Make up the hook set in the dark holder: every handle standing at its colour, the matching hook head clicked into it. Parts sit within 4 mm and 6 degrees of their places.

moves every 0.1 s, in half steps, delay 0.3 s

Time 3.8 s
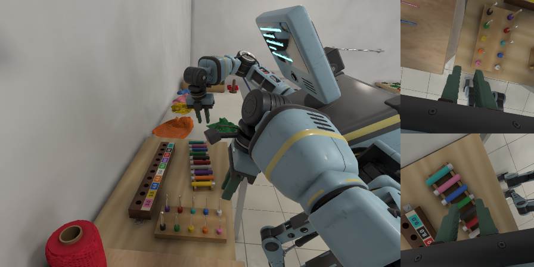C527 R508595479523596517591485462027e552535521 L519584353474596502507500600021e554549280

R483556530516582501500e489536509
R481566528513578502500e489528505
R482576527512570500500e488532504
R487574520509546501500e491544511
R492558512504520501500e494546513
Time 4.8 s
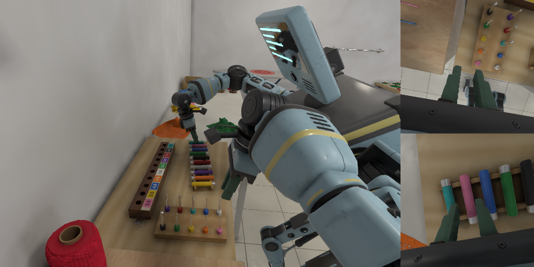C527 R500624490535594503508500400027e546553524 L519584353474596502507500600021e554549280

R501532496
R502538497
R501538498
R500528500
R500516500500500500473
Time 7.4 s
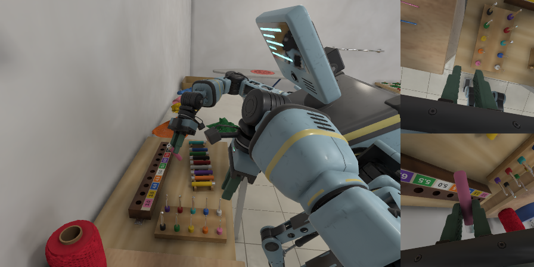C527 R477604426469571436578480440017e541561520 L519584353474596502507500600021e554549280

R461514393480486523500
R473520420490494512500
R484526451497498505500
R491518477
hold
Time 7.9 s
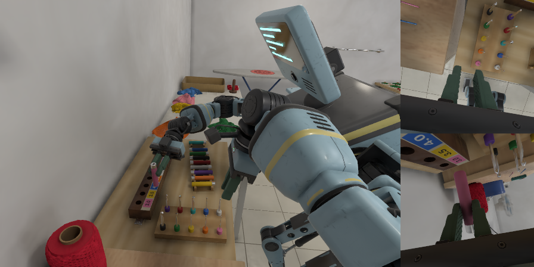C527 R465604393469536412594499467017e531586501 L519584353474596502507500600021e554549280

hold
R500502500
R496502499
R476502496499500502500
R457506496
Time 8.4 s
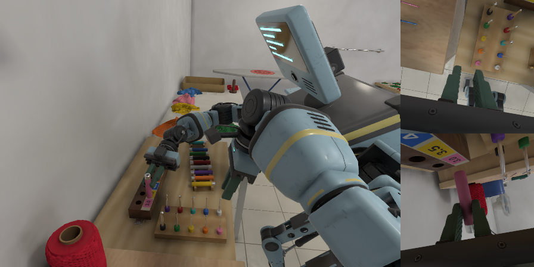C527 R463608387469534411595500467017e529589494 L519584353474596502507500600021e554549280

R460518495498500499500
R469526496
R485524497499502502500
R496518499
R499522502
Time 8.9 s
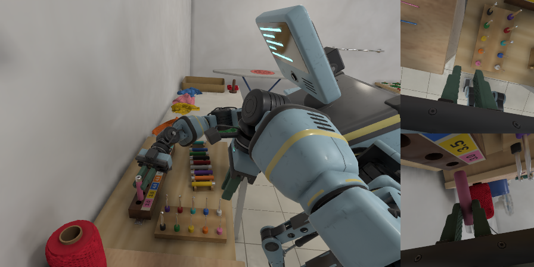C527 R455611386470533411595500468017e529593487 L519584353474596502507500600021e554549280

R499526502
R501528498
R500526500
R500520500
R500514500
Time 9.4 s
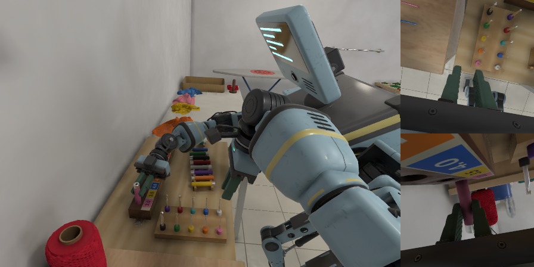C527 R454617386469533411594501467017e530598484 L519584353474596502507500600021e554549280

R500506500
hold
hold
R500500500500500500500
hold
hold
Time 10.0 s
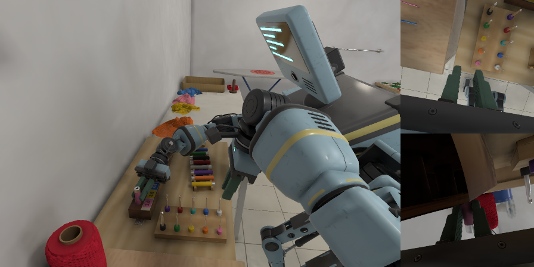C527 R454620386468532411594501467017e530601483 L519584353474596502507500600021e554549280

hold
R500500500500500500511
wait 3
R503498509
R514494533501500498500
R531490554508492505500
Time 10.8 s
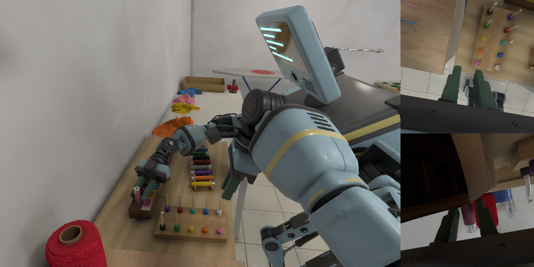C527 R454621386468532411594501467028e530601484 L519584353474596502507500600021e554549280

R556488561524478518500
R569492552536464529500
R564498537546456535500
R557502526551452539500
R553500521551450539500
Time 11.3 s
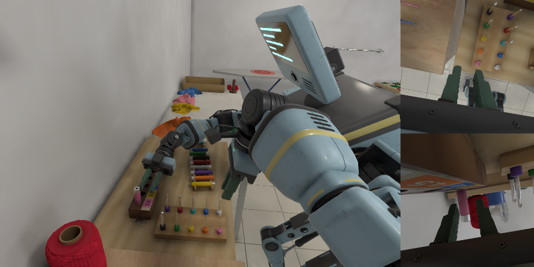C527 R461619395473538412596509474028e532598496 L519584353474596502507500600021e554549280

R551502521551450539500
R550502523551450539500
R550500523551452539500
R549500520551452539500
R549500520551452539500e494436487
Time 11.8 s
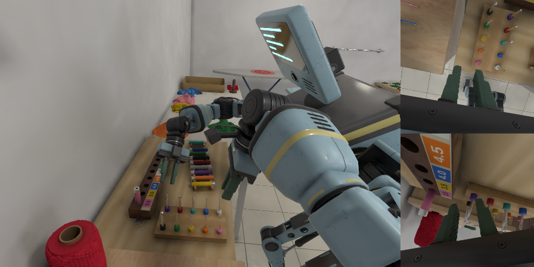C527 R477619403490569429586542529028e531584502 L519584353474596502507500600021e554549280

R548500522551452539500e497434486
R550502523551452539500
R550502523551452539500
R551502524550454537500
R561506528546456535500
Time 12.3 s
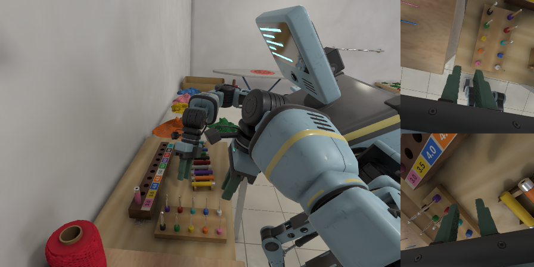C527 R491619410484592463543540581028e530567500 L519584353474597502507500600021e554549280

R563512527539464528500
R551520521523478515500
R533522515510490507500
R514512507
R504502501
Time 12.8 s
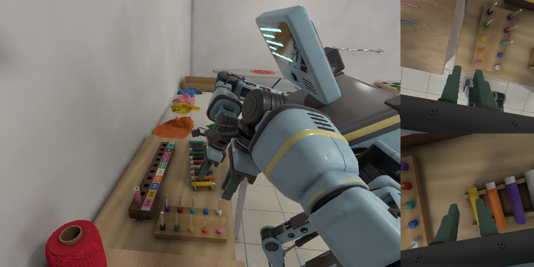C527 R506620417460592494496505600028e530554495 L519584353474596502507500600021e554549280

hold
hold
R499518502
R496536502502502501500
R496542502e493518488
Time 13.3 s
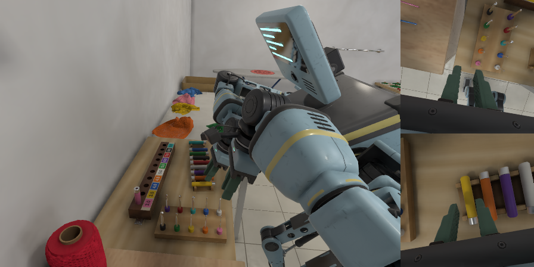C527 R511623418458591496491500600028e530554495 L519584353474596502507500600021e554549280

R499538502
R500528500
R500518500498500499473
hold
hold
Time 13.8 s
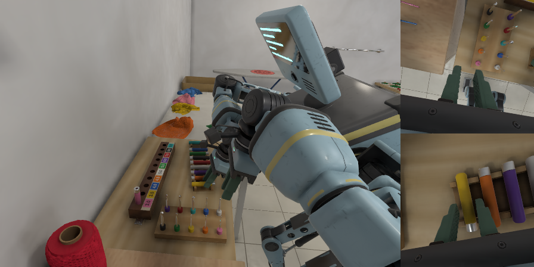C527 R510632419457590497492499600028e529558493 L519584353474596502507500600021e554549280

hold
R500496500
R498472499
R497442498498502499500
R487420494486516488500
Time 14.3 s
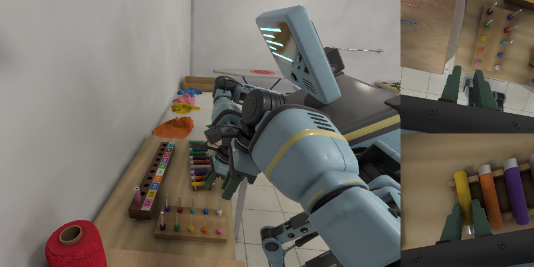C527 R510633419458591497492500600017e528560493 L519584353474596502507500600021e554549280

R476412489472532477500
R468428486459542468500
R465446484452548464500e510514535
R463462483452550464500
R460470481452550464500
